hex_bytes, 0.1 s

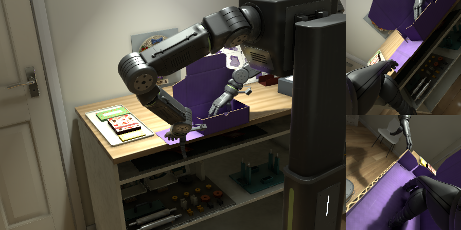R 168 744 1639, -1 100 0, -91 -1 -41, 75, tips 13 -5 105, 18 83 105, 3 83 105, -10 83 102, -23 83 89. L -22 743 1380, -3 100 4, 25 5 -97, 81, tips 12 32 89, 18 -110 89, 4 -110 91, -10 -111 88, -26 -105 70. Base. Camera 1597, -3 40 92, 100 7 0

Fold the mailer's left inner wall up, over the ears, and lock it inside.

8008008008008008000E380080080080080080080080080080080080080080080081D8238C08797EE7AC000800800800800800800800800800800800800800800800800800800
